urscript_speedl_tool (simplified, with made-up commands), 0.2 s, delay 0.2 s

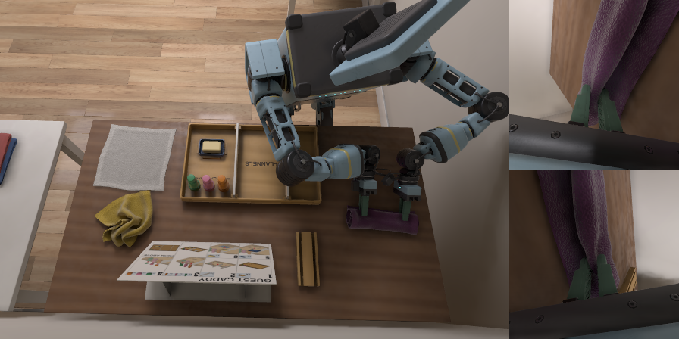R 407 1126 316, -1 50 -86, 0 -86 -50, 11. L 549 1120 298, -1 56 -83, 2 83 56, 13. Base. Camera 1157, 1 92 39, 100 -1 0

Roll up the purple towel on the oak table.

right: speedl(in_tool([-0.002, -0.051, -0.072, 0.09, 0.00, 0.01]), a=5)
right: rq_move(239)
left: speedl(in_tool([0.000, 0.053, -0.067, -0.06, 0.00, -0.01]), a=5)
left: rq_move(237)
set_base([0.000, 0.000, 0.00])
